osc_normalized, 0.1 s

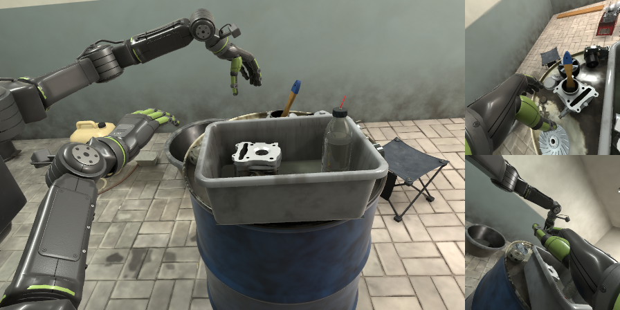R 344 233 210, 17 60 -79, 17 77 62, 14, tips 68 87 86, 29 112 119, 6 120 126, -19 113 120, -42 96 104. L 543 593 188, 12 -16 -98, -69 -72 3, 81, tips 15 1 125, 21 -95 126, 4 -95 126, -12 -96 122, -27 -93 108. Camera 571 -315 549, -8 83 -56, 100 5 -8

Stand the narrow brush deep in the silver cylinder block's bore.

[0.003, -0.002, 0.000, 0.000, 0.000, 0.000, 0.71, 0.000, 0.000, 0.000, 0.000, 0.000, 0.000, 0.000, 0.000, 0.000, 0.000, 0.000, 0.000, 0.000, 0.000, 0.000, -0.049, 0.005, 0.032, 0.000, 0.000, 0.000, -0.70, 0.000, 0.000, 0.000, 0.000, 0.000, 0.000, 0.000, 0.000, 0.000, 0.000, 0.000, 0.000, 0.000, 0.000, 0.000]
